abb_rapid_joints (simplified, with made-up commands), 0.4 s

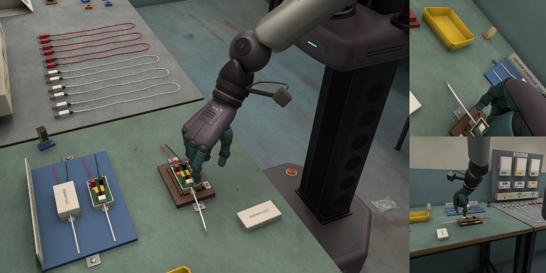R joints -76 62 -55 111 -58 -31 99, 490 264 76, 0 0 -100, 93 36 0, 33, tips 15 15 125, 15 80 126, 6 44 74, -10 40 66, -21 39 59. Torso joints 731. Base. Camera 720 787 615, -30 -72 -63, -92 39 0
MoveAbsJ [-75.6,62.5,-55.2,111.4,-58.1,-30.9,98.6], v10, fine, tool0;
g_MoveTo 32.6;
Set_thumb [14.9,14.5,124.6];
Set_index [15.1,80.1,126.0];
Set_middle [5.9,44.1,73.8];
Set_ring [-10.1,40.1,65.8];
Set_little [-21.3,39.3,59.0];
Set_torso [730.6];
Set_base [0.0,0.0,0.0];

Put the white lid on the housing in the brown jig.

MoveAbsJ [-73.5,64.8,-56.7,107.7,-63.1,-57.1,70.3], v150, fine, tool0;
g_MoveTo 32.2;
Set_thumb [14.9,14.6,124.6];
Set_index [15.0,79.7,126.1];
Set_middle [5.9,44.2,73.5];
Set_ring [-10.1,40.3,65.6];
Set_little [-21.4,39.8,58.8];
